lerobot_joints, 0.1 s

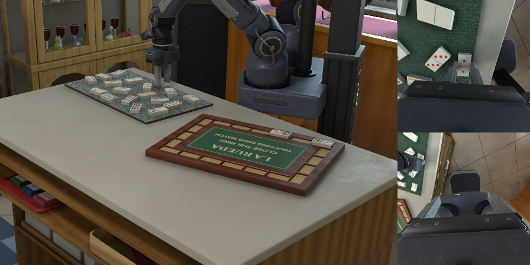R joints -52 16 -2 91 -12 89 52, 309 3 316, 0 0 -100, 0 -100 0, 110. L joints 32 34 37 116 -54 52 14, 405 230 25, 0 0 -100, -46 -89 0, 27. Torso joints 482. Base. Camera -447 2178 713, 32 -87 -38, -93 -35 3
{"right_j1.pos": -52.3, "right_j2.pos": 15.9, "right_j3.pos": -1.9, "right_j4.pos": 90.6, "right_j5.pos": -12.1, "right_j6.pos": 89.4, "right_j7.pos": 52.2, "right_grip.pos": 100, "left_j1.pos": 31.5, "left_j2.pos": 33.8, "left_j3.pos": 36.7, "left_j4.pos": 115.6, "left_j5.pos": -54.2, "left_j6.pos": 51.7, "left_j7.pos": 13.7, "left_grip.pos": 24, "t1.pos": 482.0, "forward.pos": 0.0, "left.pos": 0.0, "turn_left.pos": 0.0}

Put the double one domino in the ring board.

{"right_j1.pos": -52.3, "right_j2.pos": 15.8, "right_j3.pos": -1.9, "right_j4.pos": 90.6, "right_j5.pos": -12.1, "right_j6.pos": 89.4, "right_j7.pos": 52.2, "right_grip.pos": 100, "left_j1.pos": 31.8, "left_j2.pos": 32.4, "left_j3.pos": 37.7, "left_j4.pos": 115.4, "left_j5.pos": -52.5, "left_j6.pos": 52.8, "left_j7.pos": 12.6, "left_grip.pos": 13, "t1.pos": 482.0, "forward.pos": 0.0, "left.pos": 0.0, "turn_left.pos": 0.0}
